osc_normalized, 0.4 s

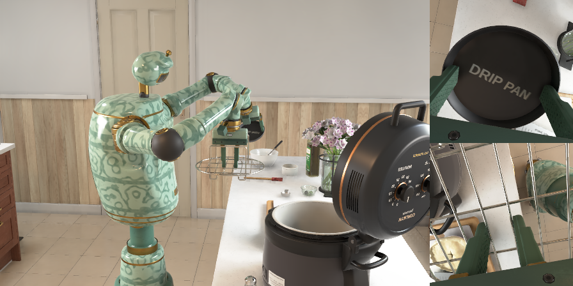R 381 -266 357, 0 -1 -100, -100 -1 0, 28. L 422 318 356, 17 54 -82, 98 -5 17, 96. Base. Camera 507 -1788 792, -11 97 -23, 99 11 0

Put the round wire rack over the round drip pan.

[0.000, -0.002, 0.000, 0.000, 0.000, 0.000, 1.00, 0.000, 0.000, 0.000, 0.000, 0.000, 0.000, -0.82, -0.023, -0.170, -0.037]
